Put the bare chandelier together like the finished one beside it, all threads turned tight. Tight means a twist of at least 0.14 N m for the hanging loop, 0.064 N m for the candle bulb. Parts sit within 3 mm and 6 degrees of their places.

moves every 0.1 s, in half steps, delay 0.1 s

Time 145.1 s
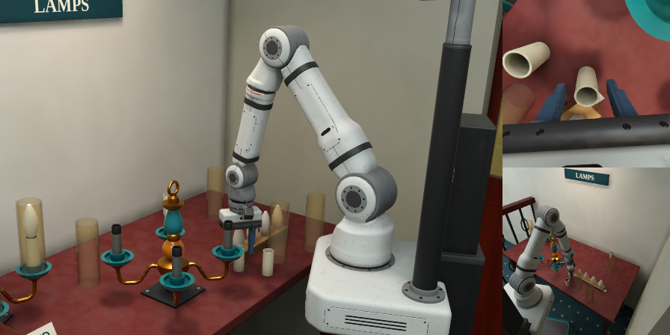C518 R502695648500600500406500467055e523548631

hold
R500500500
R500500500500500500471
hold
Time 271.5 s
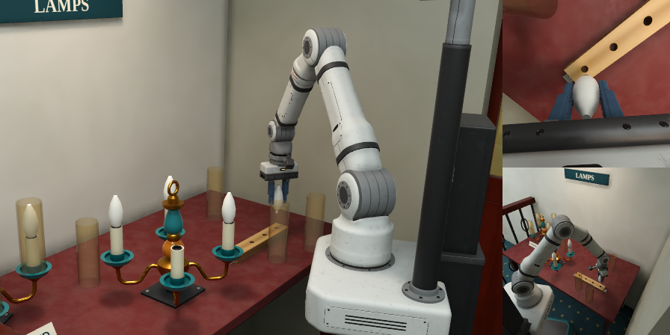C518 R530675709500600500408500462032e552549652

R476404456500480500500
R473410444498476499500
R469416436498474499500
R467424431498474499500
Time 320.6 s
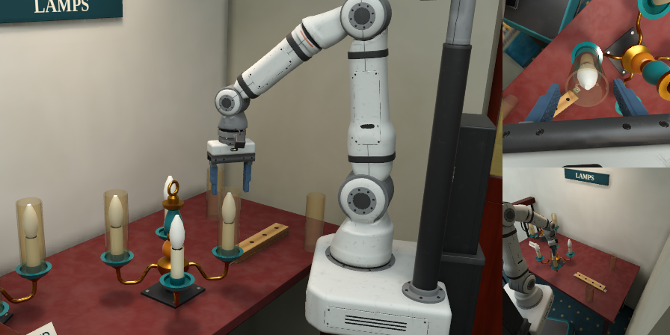C518 R495635619500600499406500467072e567524593

R558478561500500500510
R570496575
R574506581
R577514582
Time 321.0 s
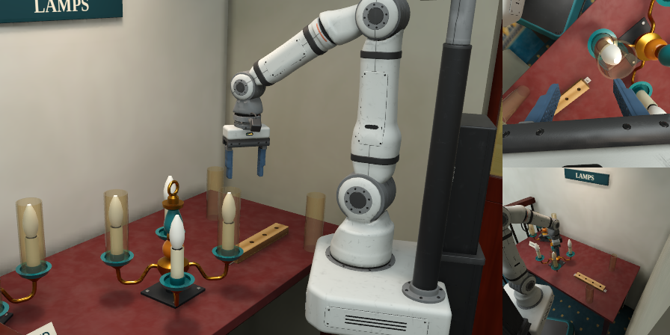C518 R506630631500600499406499467073e574524590

R577518582
R576522581
R574526581
R576530579
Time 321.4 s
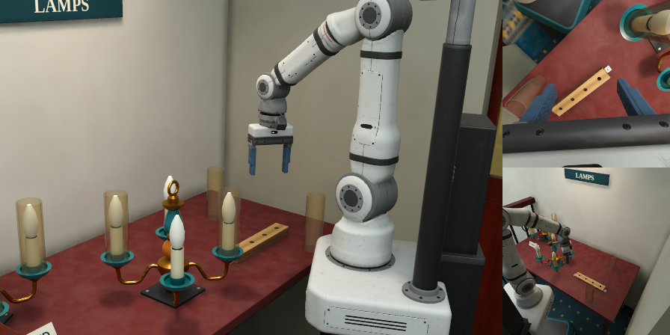C518 R523634650499600499406499467082e573524592

R576534579
R574536579
R573538578
R570542579
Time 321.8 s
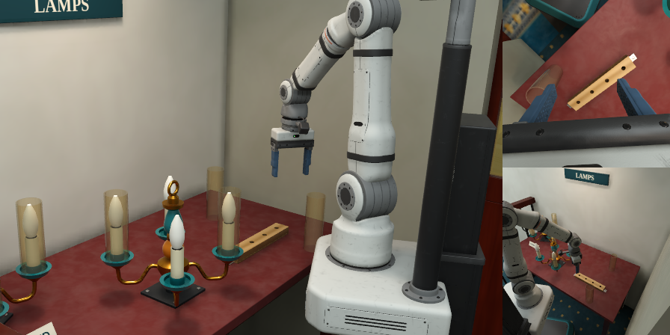C518 R537640665500600499406499467082e570524599

R571546577503500499500
R568554574
R559558562
R541556544
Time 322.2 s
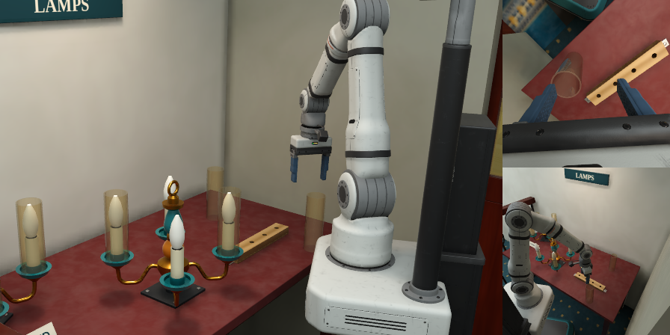C518 R552649681500600499405499467082e568527615

R522544526
R509524510
hold
hold
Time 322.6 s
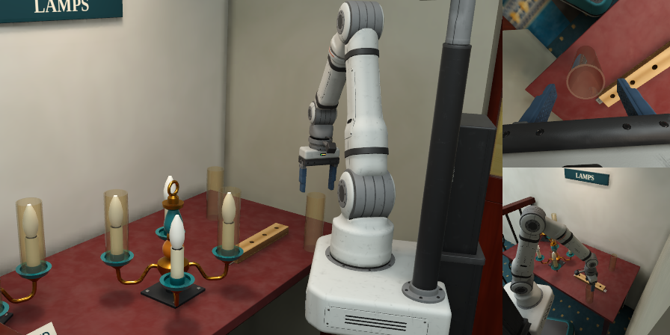C518 R558658687500600500406500467082e569531626

hold
R499518502
R502536501
R502546501
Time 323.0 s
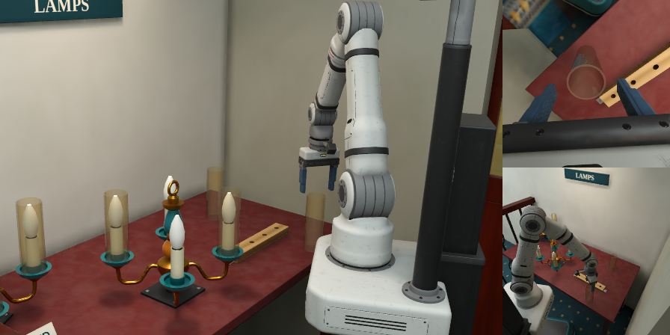C518 R558660688500600500406500467082e568531627

R500546500
R498540499
R500530500
R500516500
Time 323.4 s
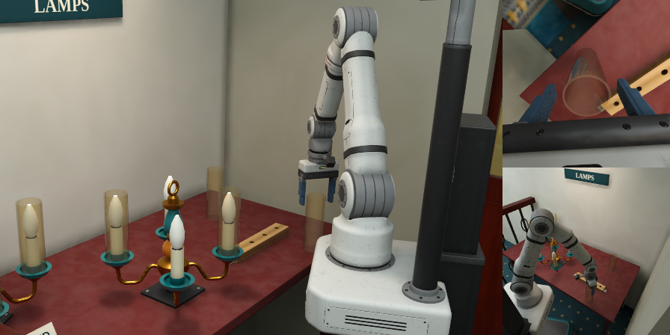C518 R558669688500600500406500467082e567535635

hold
hold
R500500500500500500471
hold
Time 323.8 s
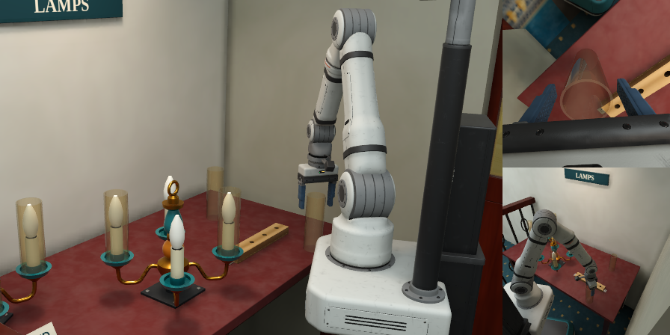C518 R558671688500600500406500467082e567536636

hold
hold
hold
hold
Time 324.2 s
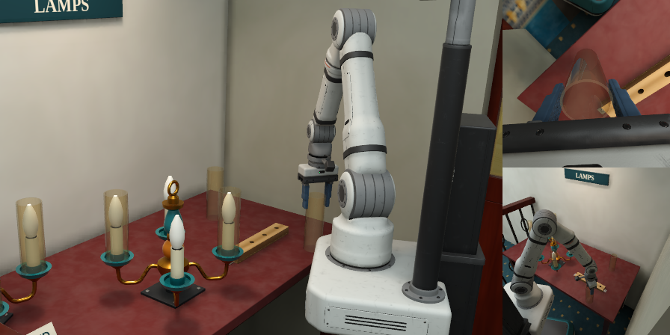C518 R558671688500600500406500467057e567536636

hold
hold
R494476498500500500495
R485452494
R465432486
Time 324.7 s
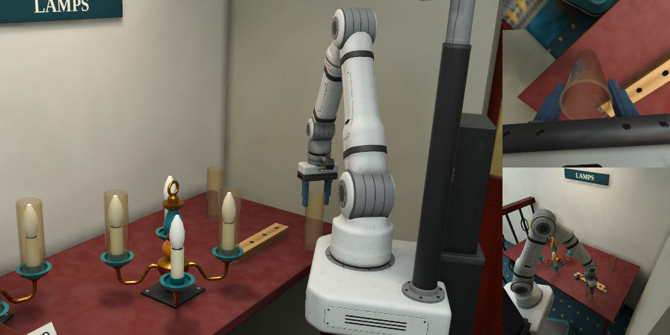C518 R557667687500600500405500467057e567533632

R444424478
R429422474
R423426472
R419430470
